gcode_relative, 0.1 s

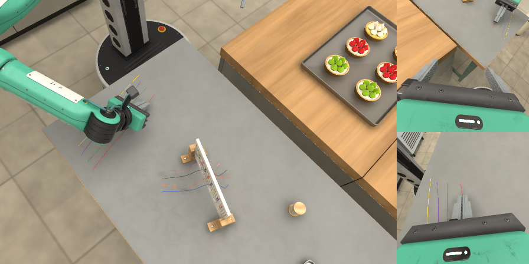R 506 -382 16, -18 72 -67, 97 23 -1, 1. L 451 26 135, 39 -65 -65, -84 -55 4, 110. Camera 883 -610 828, -22 32 -92, 72 70 7

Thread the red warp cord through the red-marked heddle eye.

T1 G91 G1 X1.0 Y-0.6 Z9.0 A0.0 B0.0 C0.0 S5.2
